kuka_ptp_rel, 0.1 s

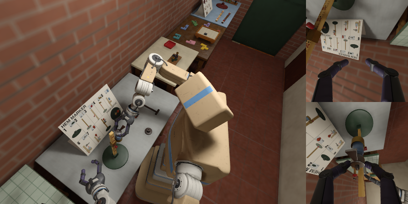R joints 107 8 -90 105 -61 -10 45, 405 62 290, 34 50 -79, -81 58 2, 30, tips 0 -22 146, 0 25 146. L joints 31 74 -30 121 -35 -6 9, 476 278 275, 69 -57 -45, 49 82 -28, 42, tips 0 29 146, 0 -29 146. Torso joints 504. Base. Camera 203 425 1121, 6 -60 -79, -96 -24 11

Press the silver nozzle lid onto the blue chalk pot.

R: PTP_REL {A1 -0.09, A2 0.05, A3 -0.05, A4 0.09, A5 0.04, A6 -0.11, A7 -0.01}
R: GRIP(15.3)
L: GRIP(42.5)
